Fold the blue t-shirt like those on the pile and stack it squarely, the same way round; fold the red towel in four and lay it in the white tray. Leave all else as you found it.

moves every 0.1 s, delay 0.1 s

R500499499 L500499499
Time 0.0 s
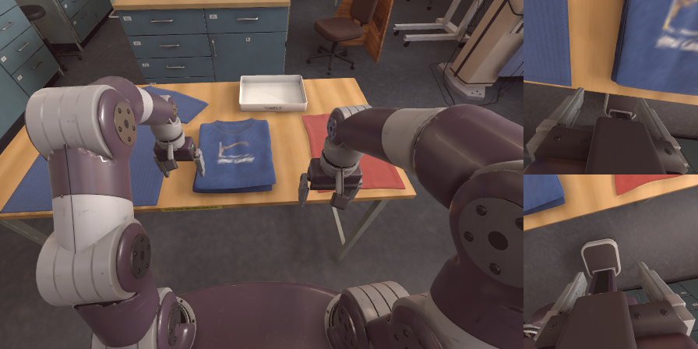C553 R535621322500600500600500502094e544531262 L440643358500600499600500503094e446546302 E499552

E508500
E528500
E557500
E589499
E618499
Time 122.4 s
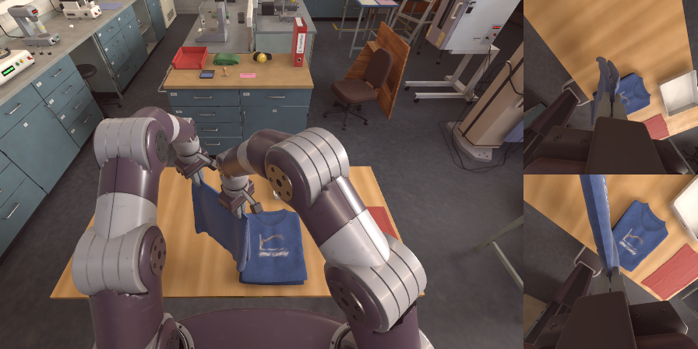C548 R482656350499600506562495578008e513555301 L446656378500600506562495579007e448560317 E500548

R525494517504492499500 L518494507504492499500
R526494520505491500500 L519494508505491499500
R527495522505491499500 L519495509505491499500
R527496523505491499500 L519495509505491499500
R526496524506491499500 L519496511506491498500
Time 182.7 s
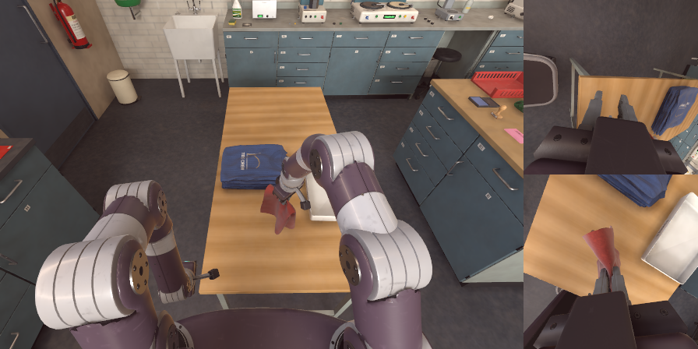C548 R520677379494597525571487569010e533570320 L439708321492588546500453588031e441589308 E500548

R520497517508483494500
R520497517508483494500
R520497517507484493500
R520497517507485493500
R520498517507485493500
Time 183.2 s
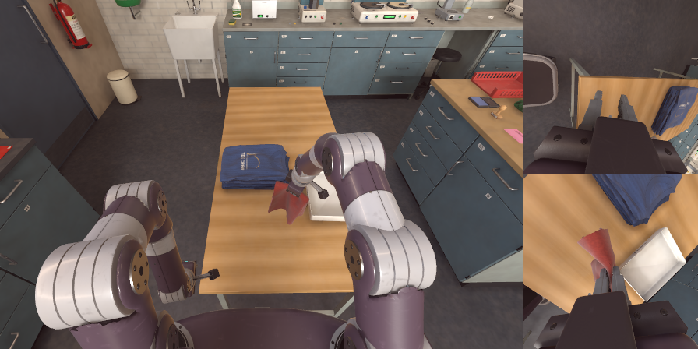C548 R530677388496594534548472583009e538571321 L439708321492588546500453588031e441589308 E500548

R521498518507486492500
R521497517506487492500
R521497516506488492500
R520498515505489493500
R518498514504491494500
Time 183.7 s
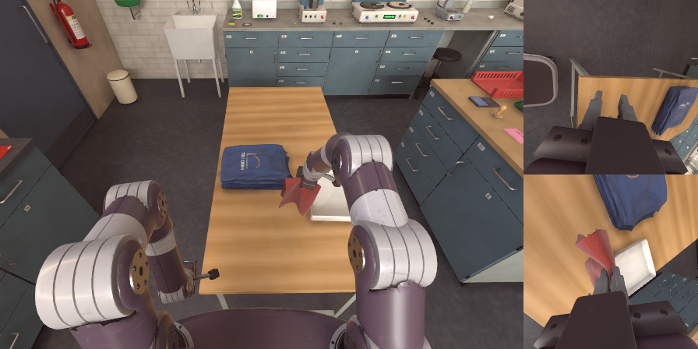C548 R542676398499590544519457588009e544575324 L439708321492588546500453588031e441589308 E500548

R516498513504493494500
R514498511503494495500
R512498509502495496500
R510498507502496497500
R508499505502497497500
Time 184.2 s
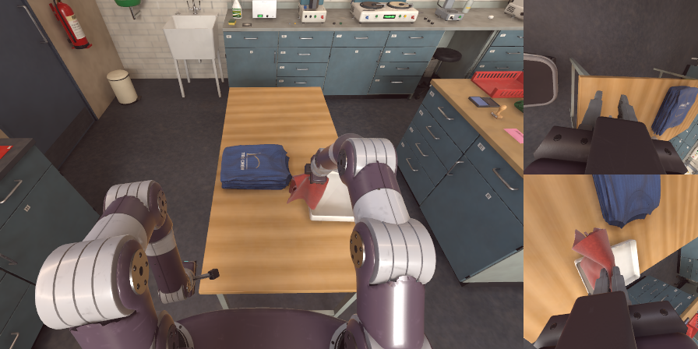C548 R548676405501588548506452588009e547578325 L439708321492588546500453588031e441589308 E500548

R506498504
R504498502501499499500
R502499500
hold
hold
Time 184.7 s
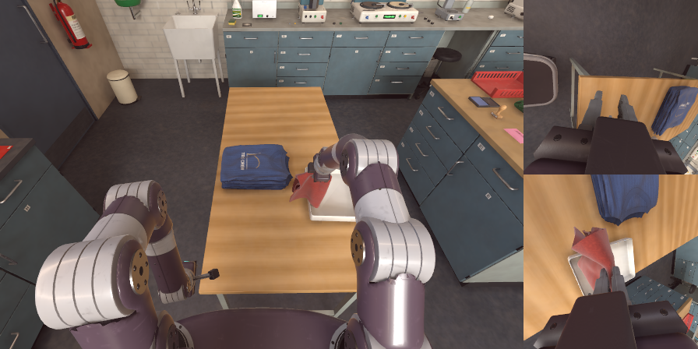C548 R551676407502587550502450587009e548579326 L439708321492588546500453588031e441589308 E500548

hold
hold
hold
R499498499
hold
